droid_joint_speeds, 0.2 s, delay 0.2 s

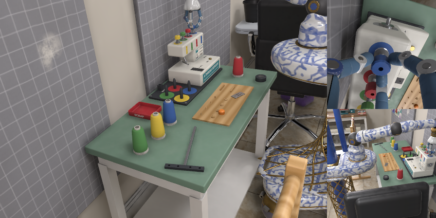R joints 22 72 60 35 -55 89 -157, 699 -76 999, 0 1 -100, -96 26 0, 25, tips 0 -22 147, 17 10 147, -17 10 147. Torso joints 589. Base. Camera -97 1457 1470, 49 -71 -50, -85 -52 -10

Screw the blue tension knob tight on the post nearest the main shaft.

[-0.02, -0.08, -0.20, 0.05, 0.19, -0.07, 2.06, 0.96, 0.000, 0.083, -0.043, -0.097, -0.058, -0.070, 0.097, -0.057, -0.071, -0.006, 0.000, 0.000, 0.00]
